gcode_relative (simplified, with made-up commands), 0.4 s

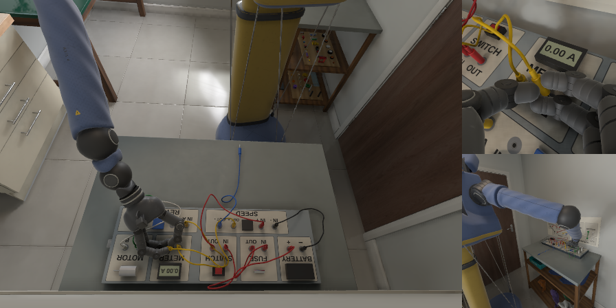R 822 -578 52, 66 38 -65, 31 -92 -23, 0, tips 0 -11 159, 15 11 161, -15 1 157. Base. Camera 961 -482 793, -49 17 -86, 21 97 8

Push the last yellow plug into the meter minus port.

G91 G1 X-1.7 Y-2.7 Z-3.6 A-0.3 B2.4 C-0.7 S0.0
M100 (thumb) 0.0 -3.8 2.9
M100 (index) 0.0 2.8 1.0
M100 (middle) 0.0 2.8 2.8
M100 (base) 0.0 0.1 0.0
